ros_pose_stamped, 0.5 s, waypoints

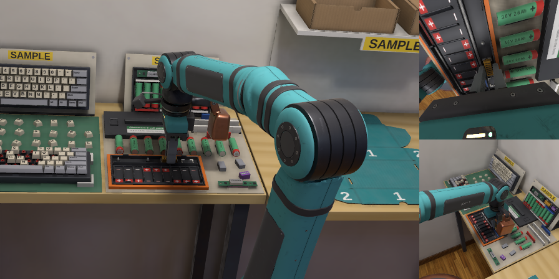R 500 -36 23, 0 0 -100, 94 -35 0, 18. Camera -721 670 917, 72 -47 -51, -49 -86 12
pose: {position: {x: 0.5000, y: -0.0356, z: 0.0231}, orientation: {x: -0.820, y: -0.572, z: 0.001, w: 0.001}}
gripper: {position: 0.0177}

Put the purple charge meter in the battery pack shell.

pose: {position: {x: 0.4946, y: -0.0417, z: 0.0445}, orientation: {x: -0.799, y: -0.602, z: 0.002, w: 0.001}}
